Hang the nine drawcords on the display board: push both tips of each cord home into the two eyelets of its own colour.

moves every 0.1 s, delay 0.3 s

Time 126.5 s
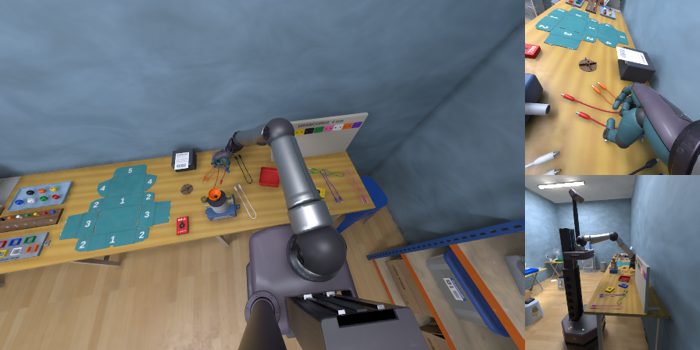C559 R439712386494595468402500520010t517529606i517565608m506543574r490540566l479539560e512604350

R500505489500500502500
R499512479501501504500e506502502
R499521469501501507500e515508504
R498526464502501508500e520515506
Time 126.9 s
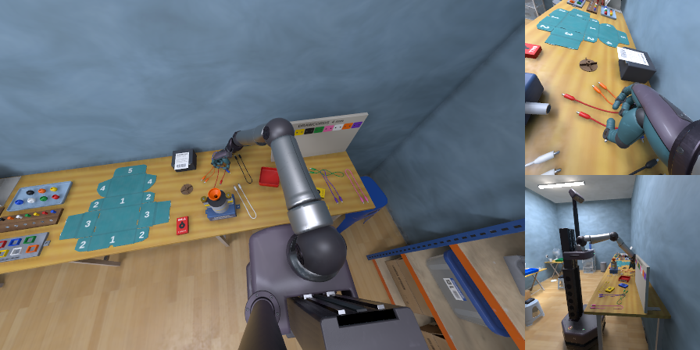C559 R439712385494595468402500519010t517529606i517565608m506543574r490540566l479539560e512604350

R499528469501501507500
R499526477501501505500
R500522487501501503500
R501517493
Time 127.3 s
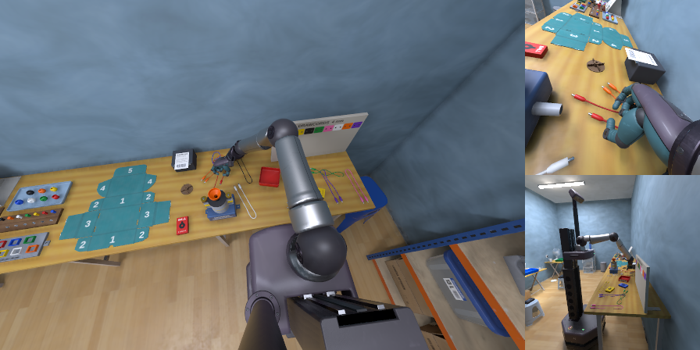C559 R438720376487594470402493520010t517529606i517565608m506543574r490540566l479539560e517608351

R504510496
R507505497500500500500
R510503496499500495500
R512502497498500490500
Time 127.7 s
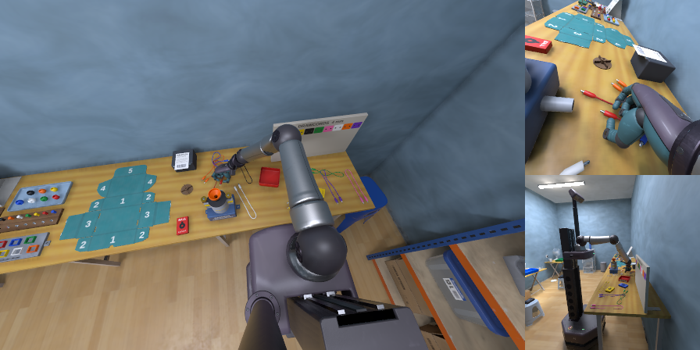C559 R438726373484594470403490521010t517529606i517565608m506543574r490540566l479539560e519613352

R510502498498500490500
R508502499
R507501503
R506501507
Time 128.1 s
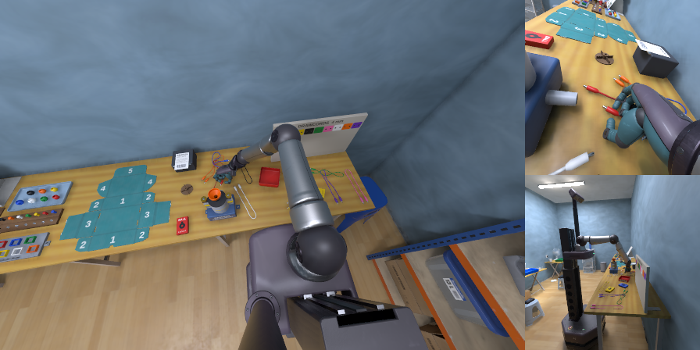C559 R441727372491595469402497521009t518530606i517565608m506543574r490540566l479539560e516611352

R505501511t500499501
R504502511
R503502508
Rt499499501i500501500
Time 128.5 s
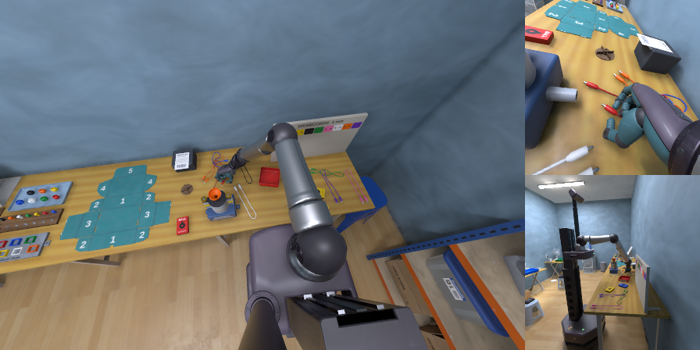C559 R443727374493595468402500521009t518530606i518564608m506543574r490540566l479539560e515611351

hold
Rt498499501
hold
Rt497499501
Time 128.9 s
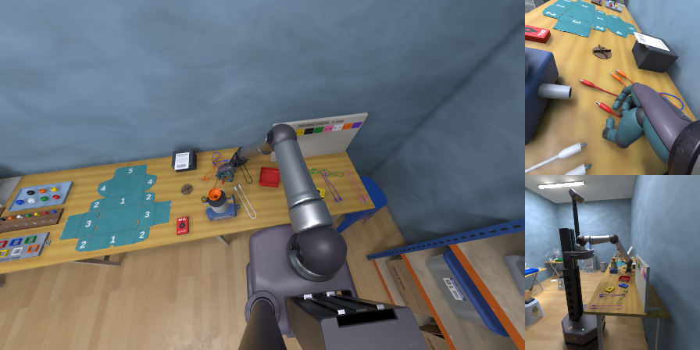C559 R443728376493595468402500521009t519530606i518564607m506543574r490540566l479539560e515611352

Rt498504501i500496501
R502501501
hold
Rt499503500i501495500
Ri501495500
Rt499498500i501495500
Rt499496500i500495500
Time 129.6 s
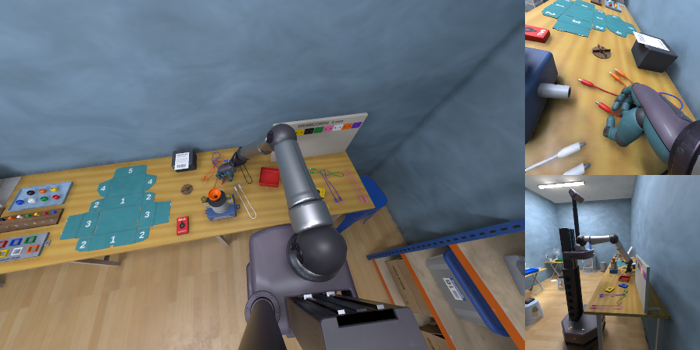C559 R443727376493595468402500521004t519533607i518561608m506543574r490540566l479539560e515611352

Ri500495500
hold
Ri500496500
Ri501496500
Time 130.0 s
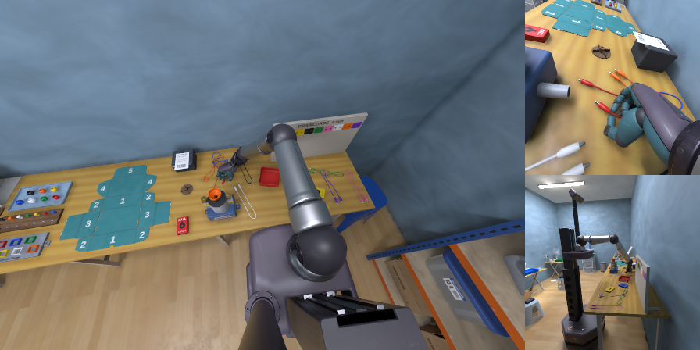C559 R443728376493595468402500521001t518533606i519555607m506543574r490540566l479539560e515611351

hold
Rt500499501i500500501
Rt500506498i501495497m500500499r500501498l500500498
Rt501512495i502490493m500500497r500500497l501500497
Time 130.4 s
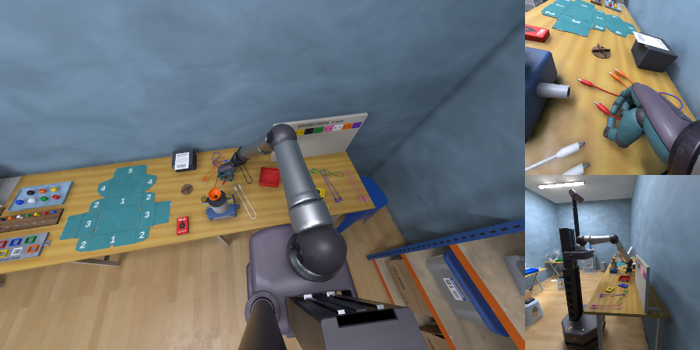C559 R443728376493595468402500521000t518532605i520550607m506543574r490540566l479539560e515611351

Rt501516493i502487490r500500497
Rt501515493i502487490m500500497r500500497l501501497
Rt501515493i503486490m500500497r500500497
Rm500500497r500500497l501501498
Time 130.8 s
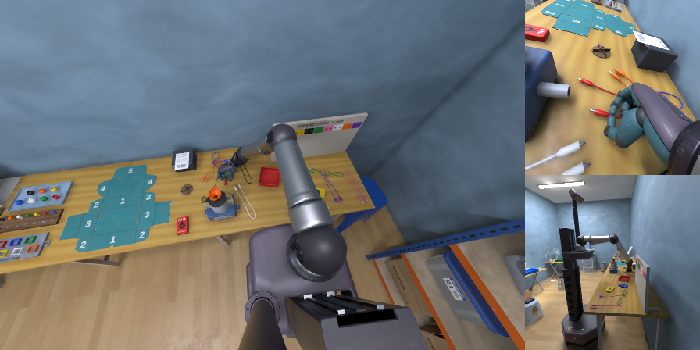C559 R443728376493595468402500521000t518535605i520549607m506543572r490540564l479539557e515611351

Rm500500497r500500497l500500498
Rm500500497l500500498
Rm500500497r500501497l500500498
R501500499t502518490i504483487m500500497l500501498
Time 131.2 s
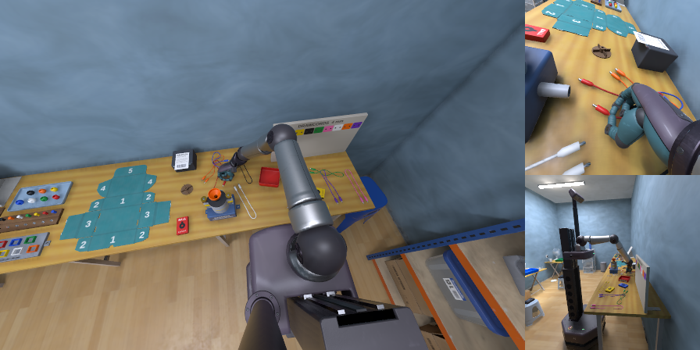C559 R443728376493595468402500521000t518536605i520548607m506543568r490540560l479540555e515611351

R501495499t504527481i506477477m500501498
R501488499t504529478i507475474m500501498r500501499l500501499
R501475499500501500500t504528480i506476476m500501498r500501499l500501499
R500463500500502499500t504524484i506478480m500501498r500501498l500501498
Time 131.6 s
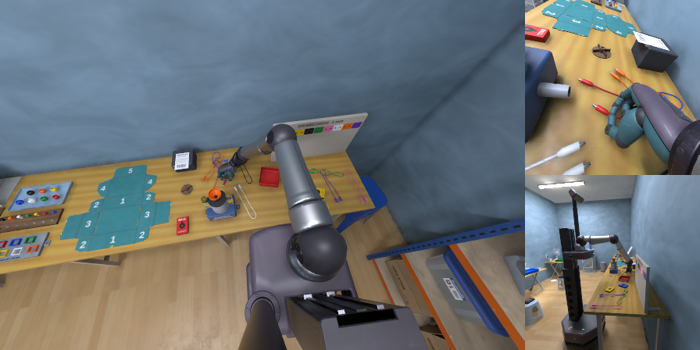C559 R443728376493595468402500521000t518536605i520548607m506543565r490541558l479540552e515611351

R500448501502504497500t503520487i505481484m500501497r500501498
R499437502503504495500t502517490i504484487r499501498l500501498
R498428503505502493500t502517490r499501499l500501499
R497425504506500492500t503520487i505482484m500500501e480430471
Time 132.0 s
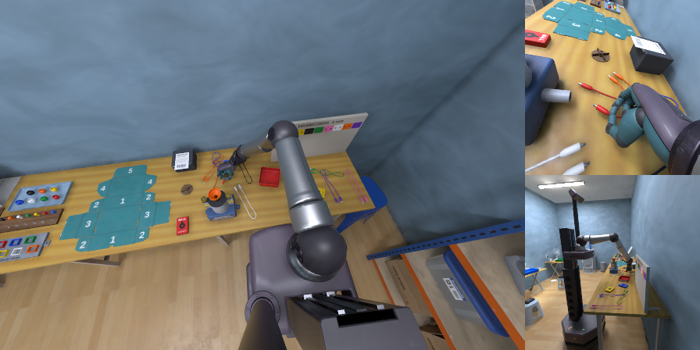C559 R443720376493595468402501522000t518537606i520548608m506545563r490542556l478542551e516602351

R496424505507499491500t503523484i505480481l500500501
R495424506506502491500t504525482i506478478
R494424508503510492500t505527479i507476475
R494425510499519494500
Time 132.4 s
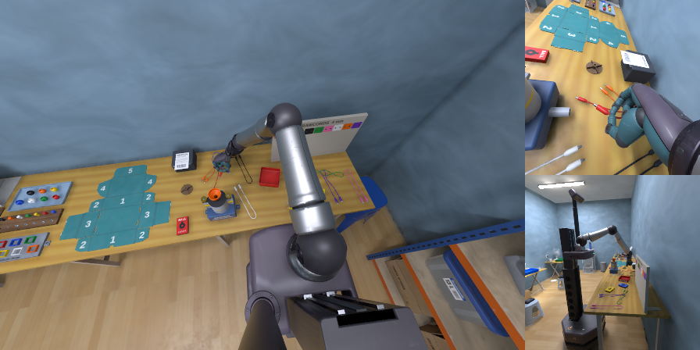C559 R443698378500597474403506525000t518537606i519548608m506545561r490543555l478543550e511580343

R493427511494528497500t504524483i506479480m500500499r500501499l501500499
R493429512490535500500t503520487i505482484m500501498l500500499
R493432511488538503500t502516491i503485488
R494435511487540505500t502515491m500500501
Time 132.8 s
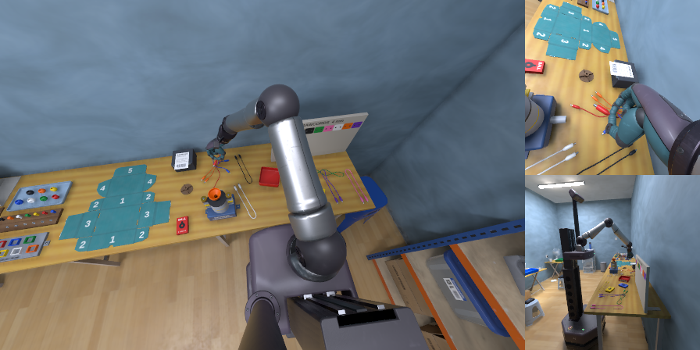C559 R441675381505597476408513536000t517538606i520549608m506545562r490543555l477543550e506562331

R494439510487540507500r500500501l501500501
R495440510488541508500
R495441509489540510500i503485488e494476466
R495439508490540510500e494476463
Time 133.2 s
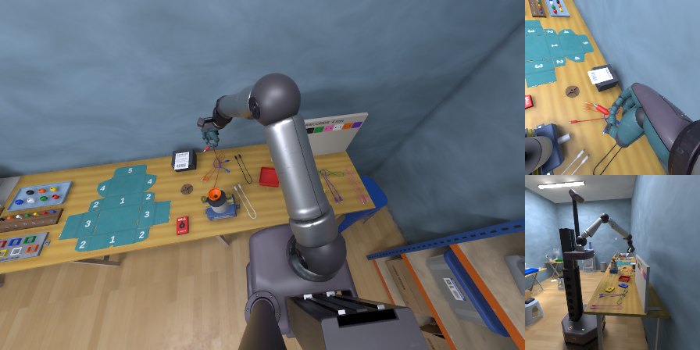C559 R438653384490593465429518568000t518537606i520549608m506546561r490544554l477543549e504552321

R498435504491540510500e495475458
R502431500492539509500l500499500
R512432490493535505500
R523437479492531501500
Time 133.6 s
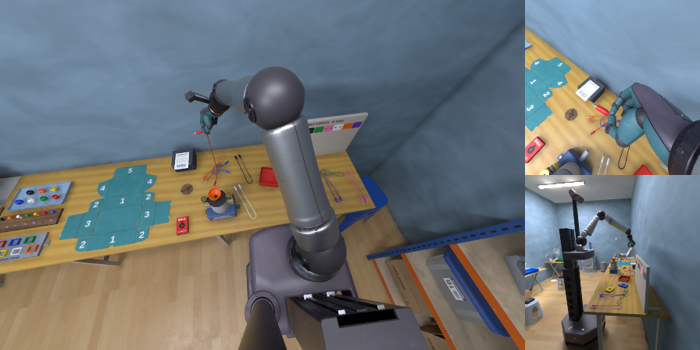C559 R435635387465587464462522590000t518537606i520549608m506546562r490544556l478543550e503545309

R534449467489525495500t502517490i504484487
R543462457484521490500t503520487i505482484
R548477451479517486500t503523485i505480481
R550488449475513485500t504525482i506478478
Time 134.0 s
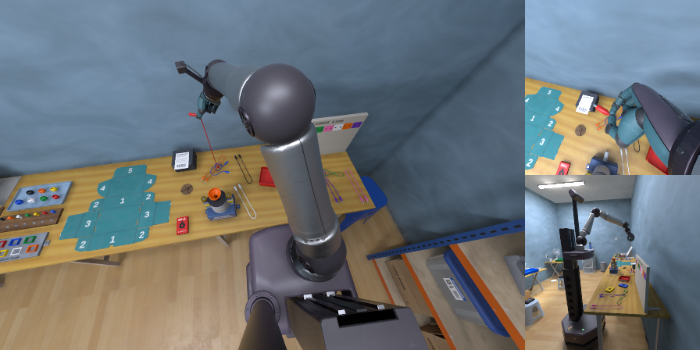C559 R438614384449582474496528596000t518537606i520549608m506546562r490544556l477542550e505536293

R551495448471510485500t505527479i507476475
R551498447469507486500t505529476i507474472
R552499446468505489500
R552500445469504491500
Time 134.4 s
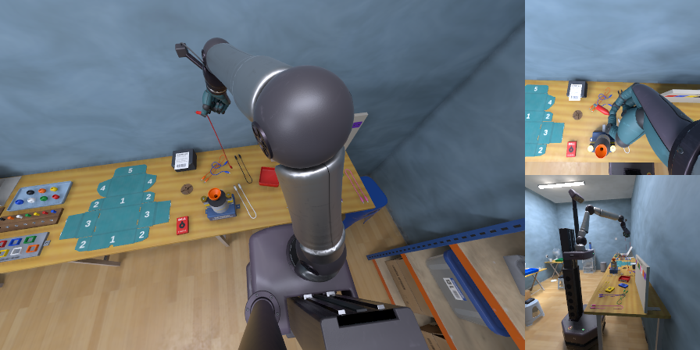C559 R452606370453582466519547586000t517537606i520549608m506546562r490544556l477542550e510532284

R553501445472506495500
R554503445476509498500
R556509446482514501500
R556517449489519502500
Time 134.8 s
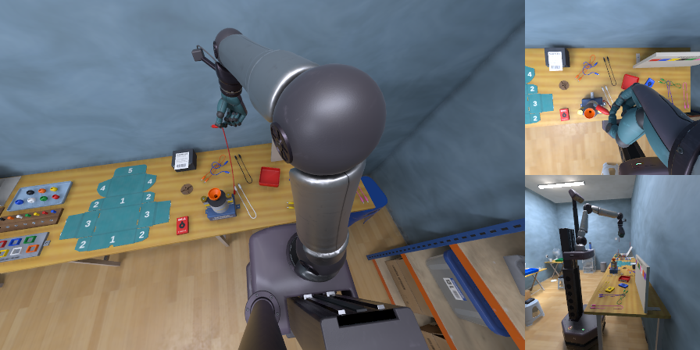C559 R468606352459571443531569565000t517538606i520549608m506546562r490544556l477542550e516530281

R553531457498525500500
R548544468506530498500
R538555484512533494500
R529562498515534491500
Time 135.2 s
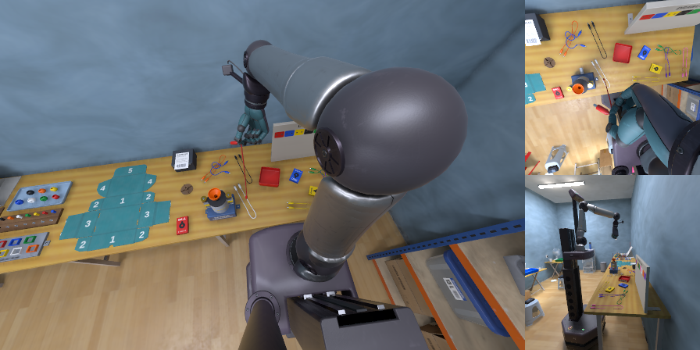C559 R484608336449560439539580545000t517539606i520549608m506546562r490544556l477542550e528527271

R523564511516535489500
R521563520516535488500
R524560527515534489500
R527557532512531491500
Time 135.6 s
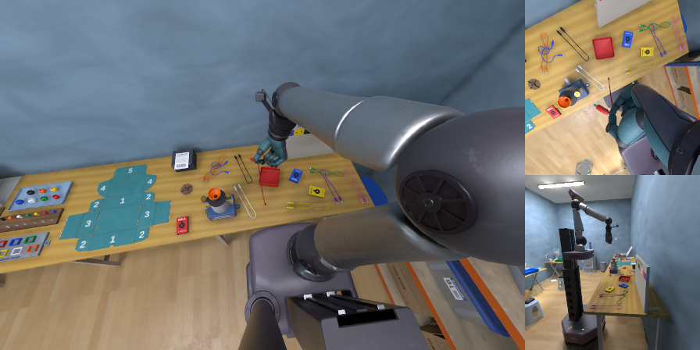C559 R495626333435569467559572537000t517539606i520549608m506546562r490544556l477542550e536527263

R532553537508525494500
R535550541504518497500e450512561
R539547544502511498500e459518569
R540544547
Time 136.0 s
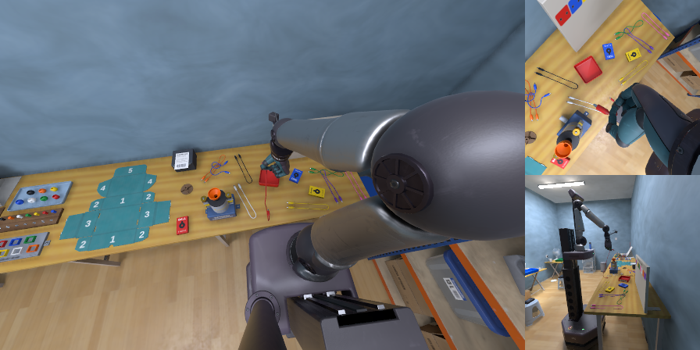C559 R503645342438578501577560522000t517539606i520549608m506546562r490544556l477542550e527527273

R540542548
R536538549
R525528546
R513516540
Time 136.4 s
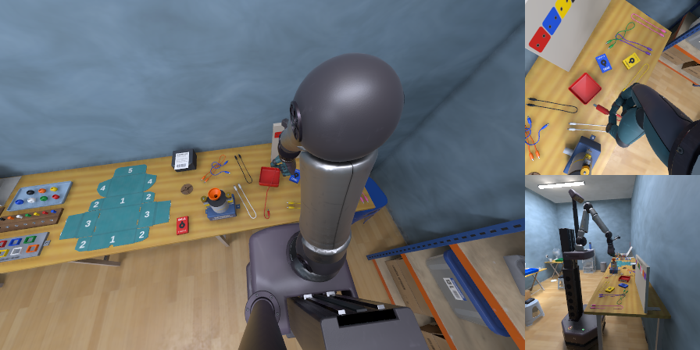C559 R514660356440580511580558513000t517539606i520549608m506546562r490544556l477542550e517533295

R504506529
R500501518t505527478i507475474
Rt504524482i506477478m500500499r500500499l501501500
Rt503520486i505480483m500501498r500501498l500501499
